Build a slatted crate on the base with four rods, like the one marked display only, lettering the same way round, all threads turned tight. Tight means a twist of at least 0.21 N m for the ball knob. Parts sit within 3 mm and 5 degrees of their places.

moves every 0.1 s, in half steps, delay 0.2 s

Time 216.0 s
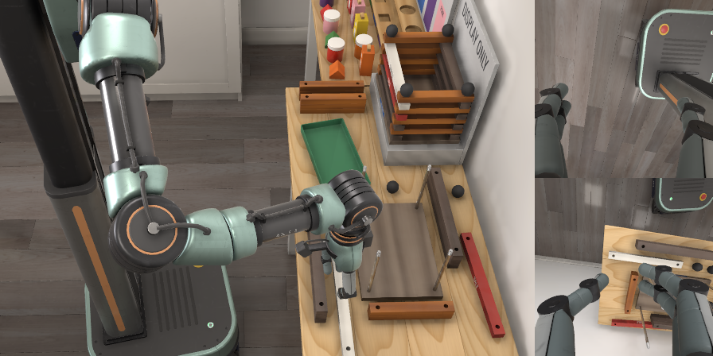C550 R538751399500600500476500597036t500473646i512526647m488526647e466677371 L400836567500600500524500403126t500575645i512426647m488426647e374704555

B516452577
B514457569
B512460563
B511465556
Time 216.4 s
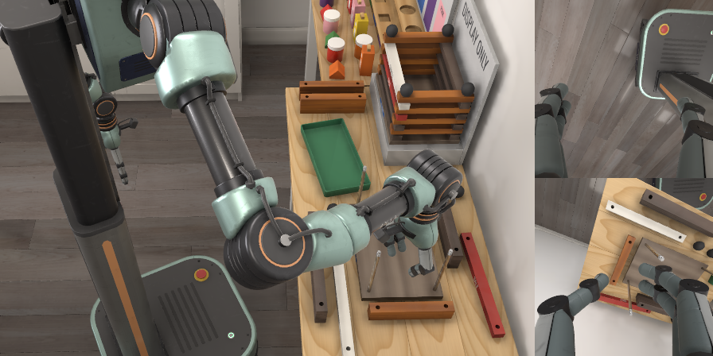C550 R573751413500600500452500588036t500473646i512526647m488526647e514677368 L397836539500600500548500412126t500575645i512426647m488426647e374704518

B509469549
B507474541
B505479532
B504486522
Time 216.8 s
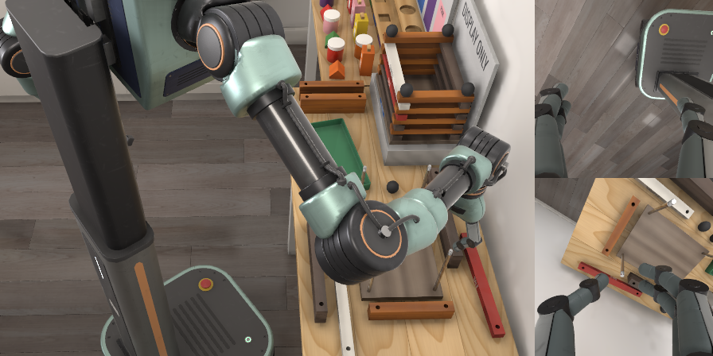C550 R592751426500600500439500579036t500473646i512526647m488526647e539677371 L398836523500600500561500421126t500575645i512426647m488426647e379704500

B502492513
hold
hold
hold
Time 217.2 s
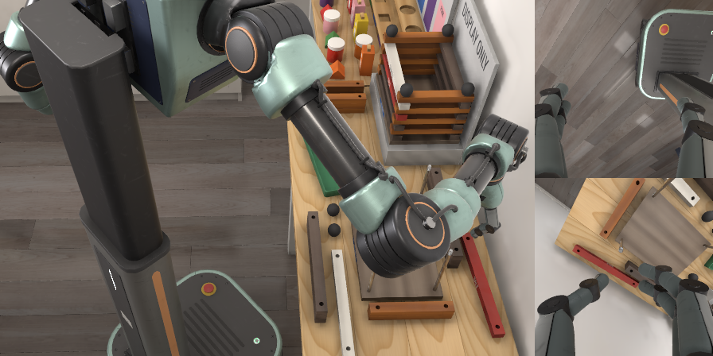C550 R598751430500600500434500575036t500473646i512526647m488526647e546677373 L399836517500600500566500425126t500575645i512426647m488426647e380704495

hold
hold
hold
hold
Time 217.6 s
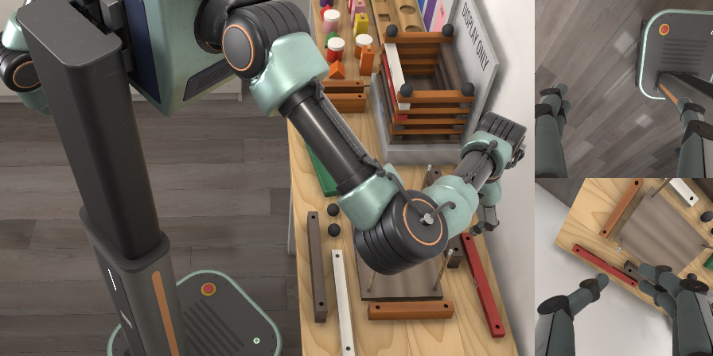C550 R597750431500600500434500575036t500473646i512526647m488526647e546677373 L399836517500600500566500425126t500575645i512426647m488426647e380704495

hold
hold
R478506506500494500500
R458516511500486500500
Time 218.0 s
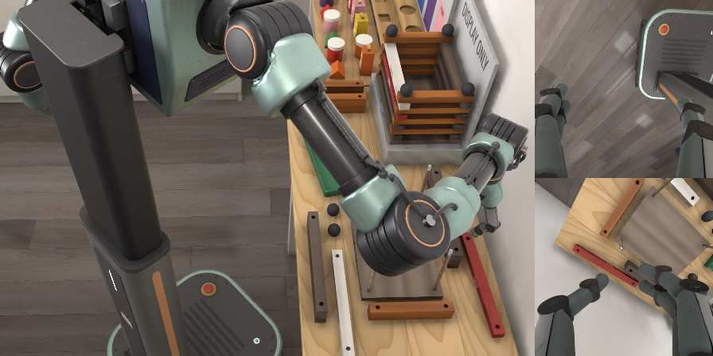C550 R598751431500600500434500575036t500473646i512526647m488526647e546677373 L399836517500600500566500425126t500575645i512426647m488426647e380704495

R431530517500476500500
R410540523500468500500
R396546525500464500500
R390548528500462500500
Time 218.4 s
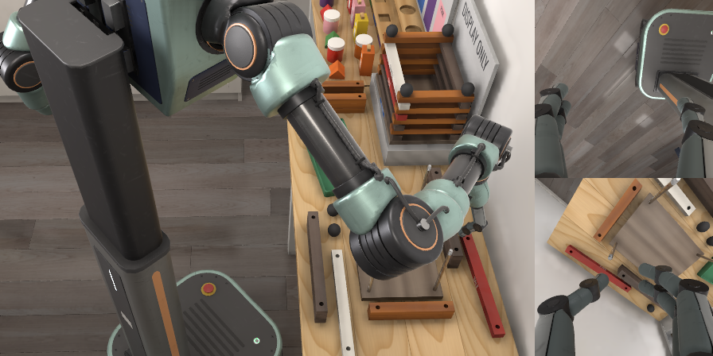C550 R590754433500600500427500569036t500473646i512526647m488526647e543679371 L399836517500600500566500425126t500575645i512426647m488426647e380704495

R390550528500462500500
R387552527500460500500
R386552523500460500500
R387552516500460500500
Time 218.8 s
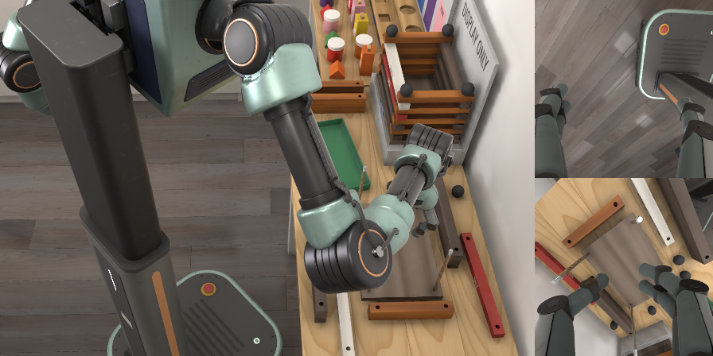C550 R569764438500600500412500548036t500473646i512526647m488526647e526692372 L399836517500600500566500425126t500575645i512426647m488426647e380704495

R390554495500460500500
R398554471500462500500
R415552445500466500500
R434546430500472500500
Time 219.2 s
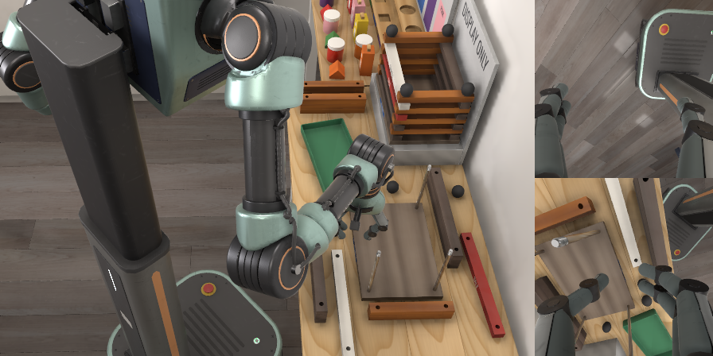C550 R546775440500600500402500521036t500473646i512526647m488526647e498703378 L399836517500600500566500425126t500575645i512426647m488426647e380704494

R458532436500482500500
R478518455500490500500
R491510476
R495506488499498501500
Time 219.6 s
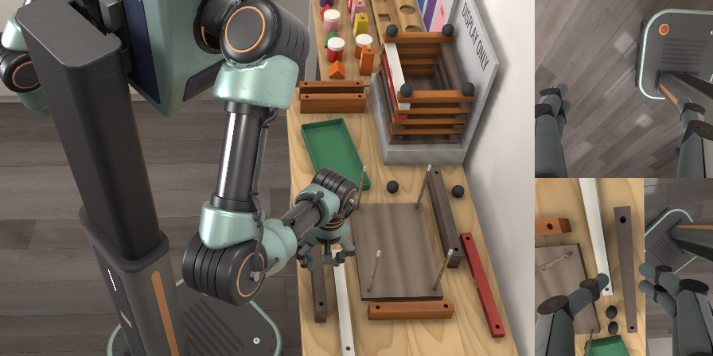C550 R531785428501600500400501501036t500473646i512526647m488526647e486694371 L399836517500600500566500425126t500575645i512426647m488426647e380704495

hold
R500498500
hold
hold
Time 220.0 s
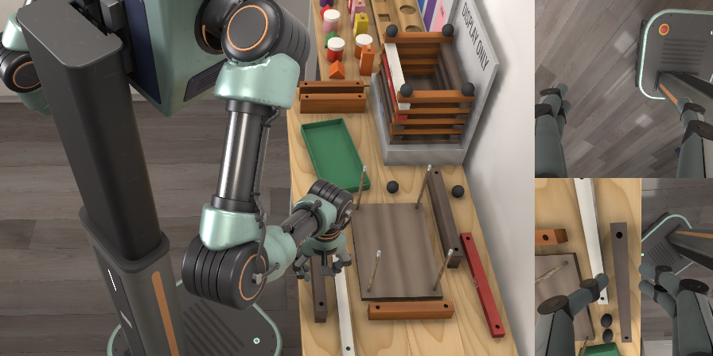C550 R529786424500600500400500498036t500473646i512526647m488526647e487692368 L399836517500600500566500425126t500575645i512426647m488426647e380704495

hold
hold
R501500501
R503500503
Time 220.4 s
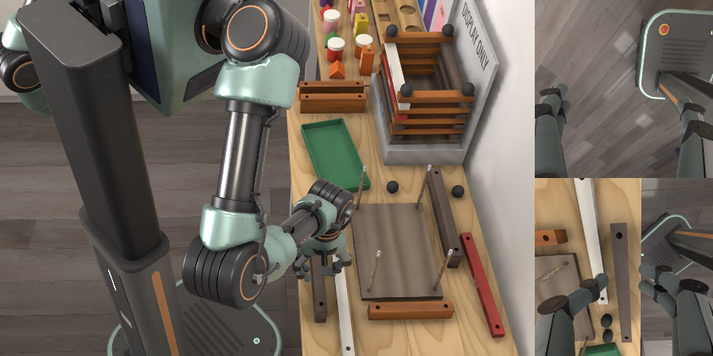C550 R529786424500600500400500498036t500473646i512526647m488526647e487692368 L399836517500600500566500425126t500575645i512426647m488426647e380704495

hold
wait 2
R500506521
R501514543
R501520561500498500500
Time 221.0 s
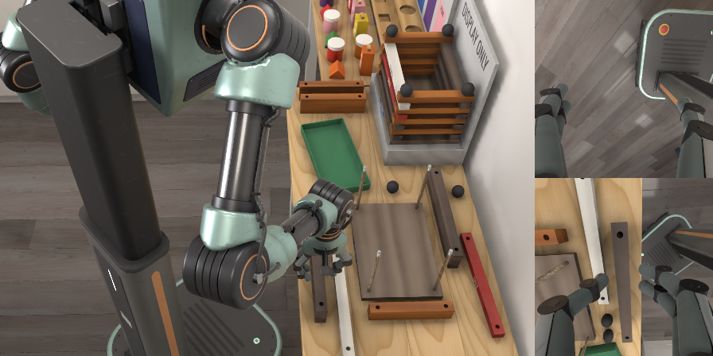C550 R530786425500600500400500498036t500473646i512526647m488526647e487692368 L399836517500600500566500425126t500575645i512426647m488426647e380704495

R503524568
R503532560
R501538540
R502540520
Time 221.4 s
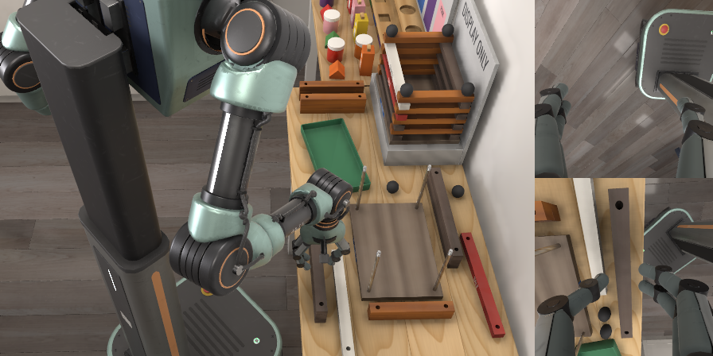C550 R530791437500600500400500498036t500473646i512526647m488526647e478704386 L399836517500600500566500425126t500575645i512426647m488426647e380704495

R501538507
R500524500
hold
hold
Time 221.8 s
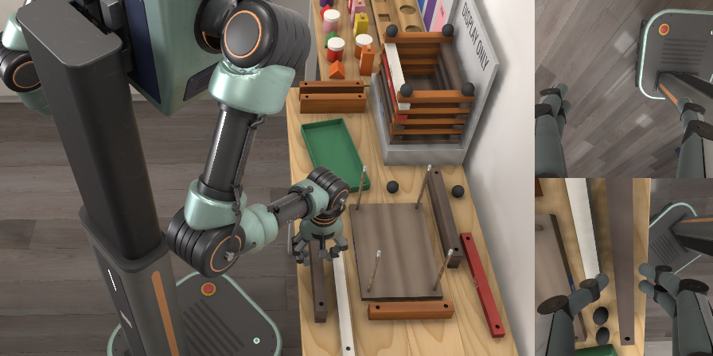C550 R530798441500600499400500497036t500473646i512526647m488526647e477707391 L399836517500600500566500425126t500575645i512426647m488426647e380704495

hold
Rt500505500i500495500m500495500
R500500500501500501500
Rt500505500i500494500m500494500
Rt500505500i500494500m500494500
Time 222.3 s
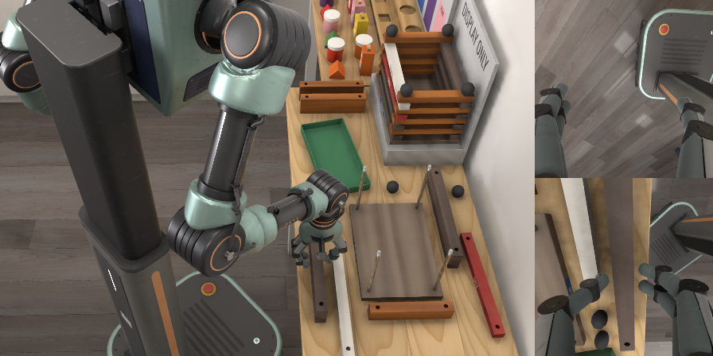C550 R530799441500600500400500497034t500474646i512525647m488525647e477708392 L399836517500600500566500425126t500575645i512426647m488426647e380704495

Rt500505500i500495500m500495500
Rt500505500i500494500m500494500
Rt500506498i500495498m500495498
Rt500517493i500487495m500487495
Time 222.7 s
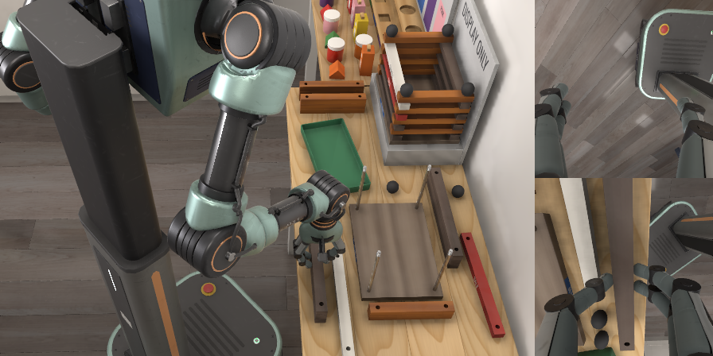C550 R530799441500600500400500497021t500480646i512518647m488518647e478707392 L399836517500600500566500425126t500575645i512426647m488426647e380704495

Rt500528485i500479490m500479490
Rt500530484i500477490m500477490
R503488500i500476489m500476489
R506468500
R516444499
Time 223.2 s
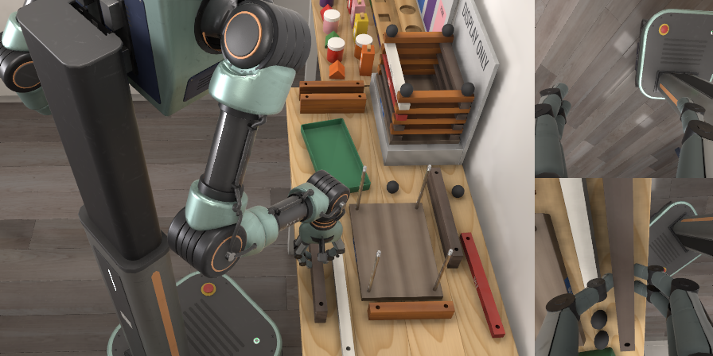C550 R530800441499600500400499497018t500482645i512517646m488517646e478707392 L399836517500600500566500425126t500575645i512426647m488426647e380704495

R531422499
R545408496
R555400495
R558400496
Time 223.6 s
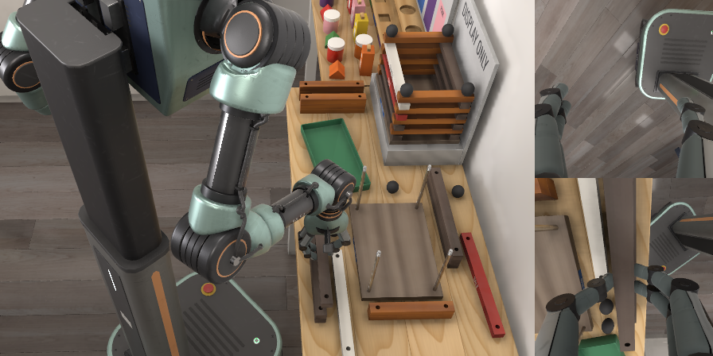C550 R533789441500600500400500498018t500482645i512517646m488517646e481706386 L399836517500600500566500425126t500575645i512426647m488426647e380704495

R554406497500502500500
R545420499
R531444499
R518466499
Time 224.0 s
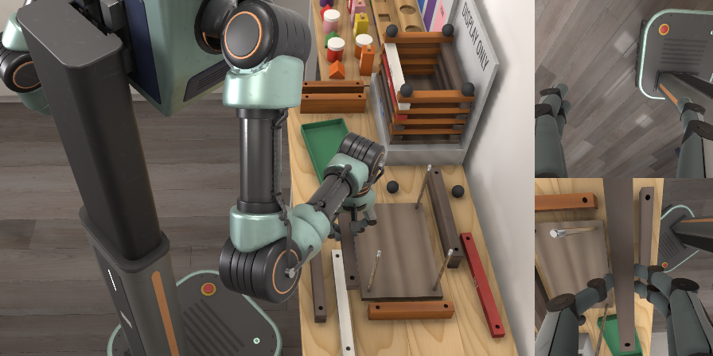C550 R544769439500600500400500498018t500482645i512517646m488517646e502699373 L399836517500600500566500425126t500575645i512426647m488426647e380704495

R510480502
R504490502
hold
hold
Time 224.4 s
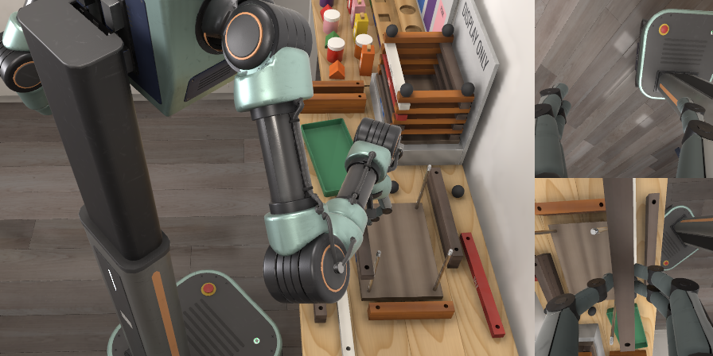C550 R549760439500600500400500499018t500482645i512517646m488517646e516691368 L399836517500600500566500425126t500575645i512426647m488426647e380704495

hold
hold
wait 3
R510502520
R522504539499498501500
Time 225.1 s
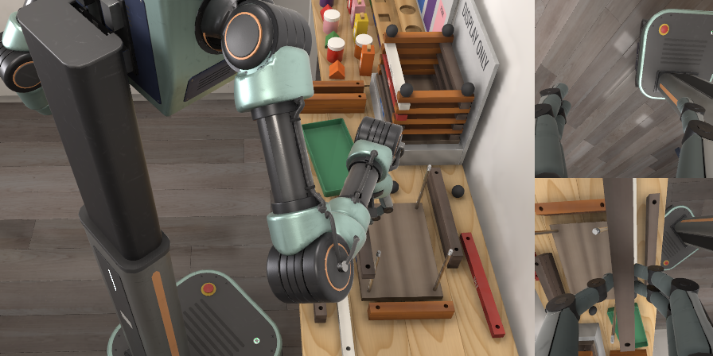C550 R550760439500600500400500498018t500482645i512517646m488517646e516691368 L399836517500600500566500425126t500575645i512426647m488426647e380704495

R533506560500498503500
R537506567
R527508554500500503500
R517512533
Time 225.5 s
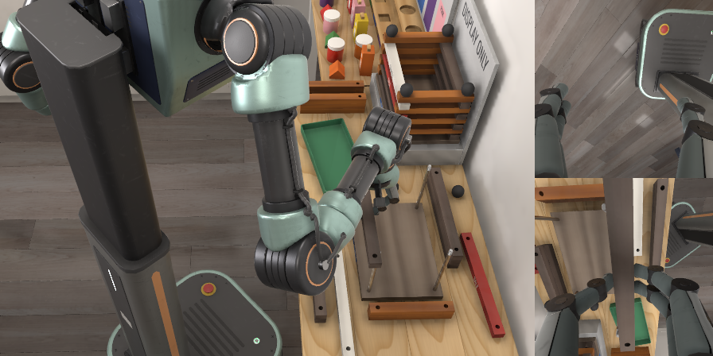C550 R555762449498600501400498498018t500482645i512517646m488517646e511706384 L399836517500600500566500425126t500575645i512426647m488426647e380704494

R506516513
R501516501
R500514497
R500514500
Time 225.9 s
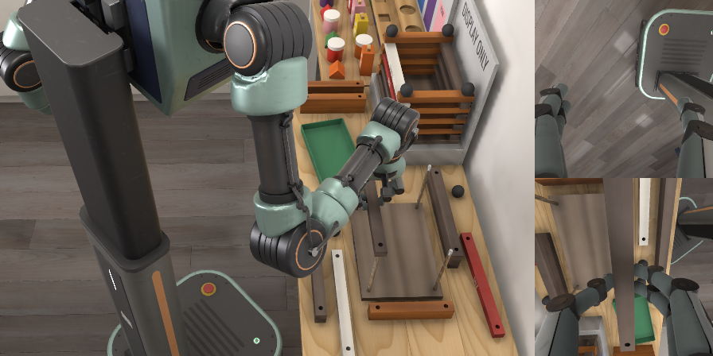C550 R558764454497600500400497498018t500482645i512517646m488517646e510711392 L399836517500600500566500425126t500575645i512426647m488426647e380704495

hold
hold
R500498500
hold
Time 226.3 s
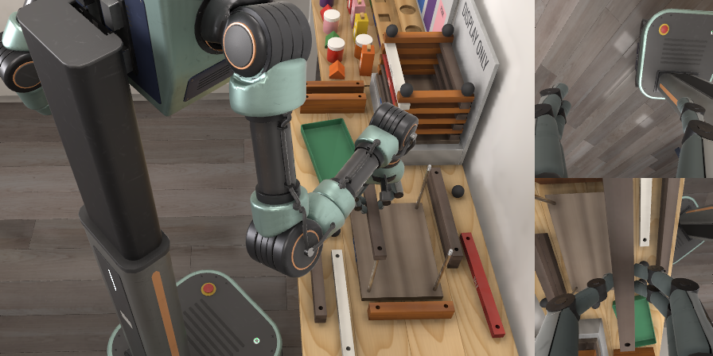C550 R558767454497600500400497498018t500482645i512517646m488517646e508712393 L399836517500600500566500425126t500575645i512426647m488426647e380704495

hold
hold
hold
hold
hold
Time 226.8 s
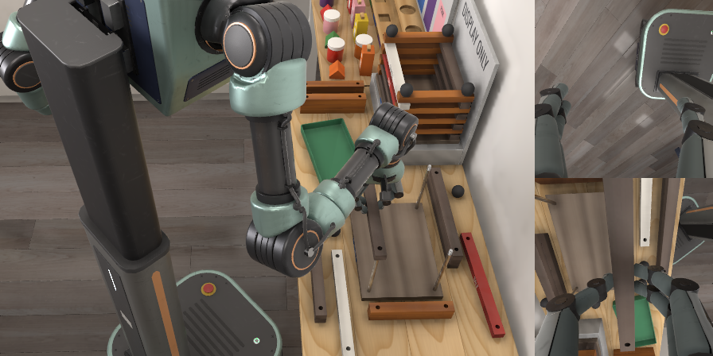C550 R558767454498600500400498498018t500482645i512517646m488517646e508712393 L399836517500600500566500425126t500575645i512426647m488426647e380704495

R499504499
R499510499
R500514500
R500514500
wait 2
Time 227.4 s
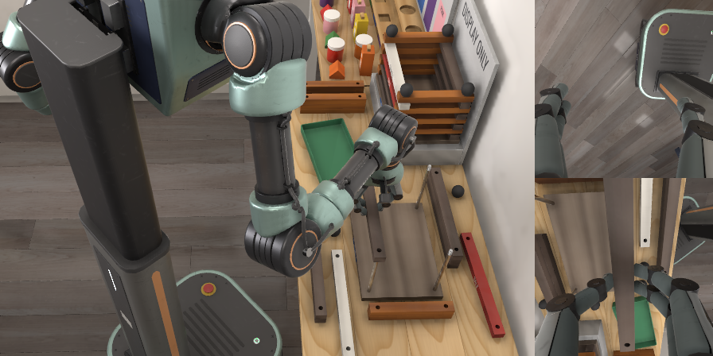C550 R558769454497600500400497498018t500482645i512517646m488517646e507712393 L399836517500600500566500425126t500575645i512426647m488426647e380704495

hold
R500518500
R500540500
R499566501
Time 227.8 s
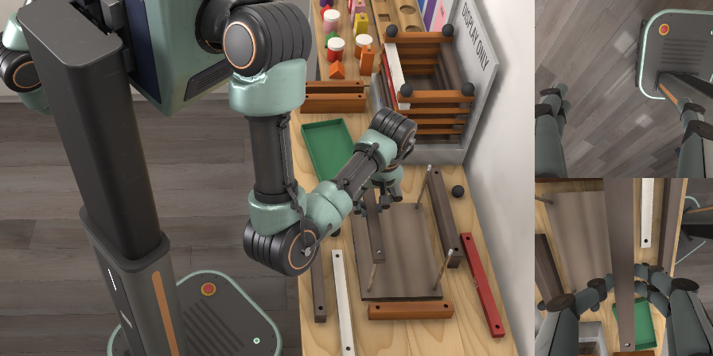C550 R558770454498600500400498498018t500482645i512517646m488517646e507712394 L399836517500600500566500425126t500575645i512426647m488426647e380704495

R500582500
R500594500
R500598500
R500586500
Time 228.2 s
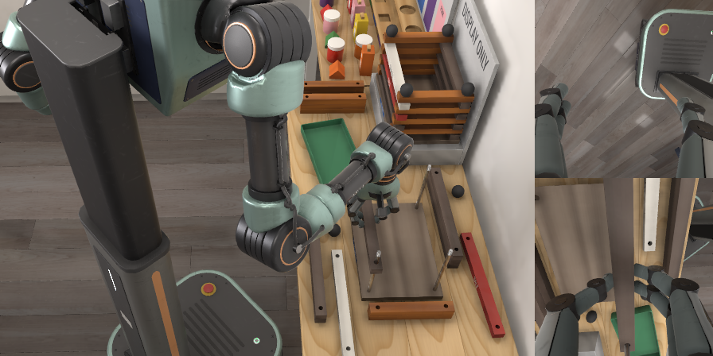C550 R558782454497600500400497498018t500482645i512517646m488517646e504714398 L399836517500600500566500425126t500575645i512426647m488426647e380704495

R500574500
R500552500
R499532499
R499514501
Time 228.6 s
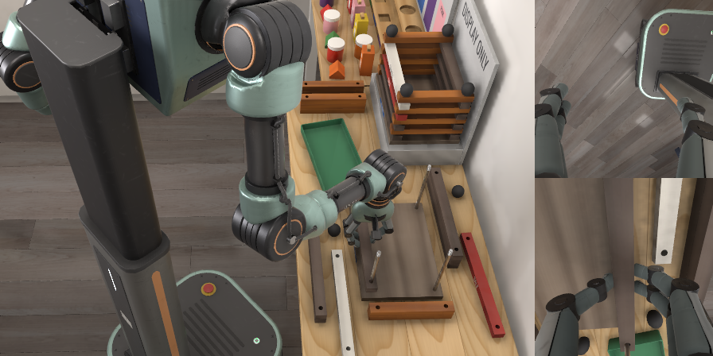C550 R558802454497600500400497498018t500482645i512517646m488517646e502717406 L399836517500600500566500425126t500575645i512426647m488426647e380704495

hold
hold
hold
R499498499499500499500t500515494i500487495m500487495
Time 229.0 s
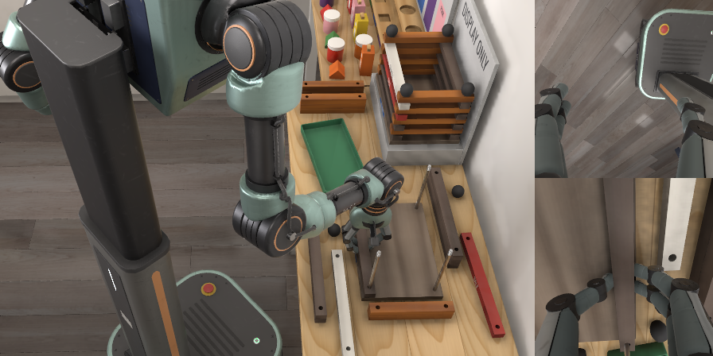C550 R558805454497600500400497497018t500482645i512517646m488517646e502717407 L399836517500600500566500425126t500575645i512426647m488426647e380704495

Rt500501500i500499500m500499500
R500498500t500499500i500501500m500501500
R500498500501500501500t500498500i500503500m500503500
Rt500497500i500504500m500504500
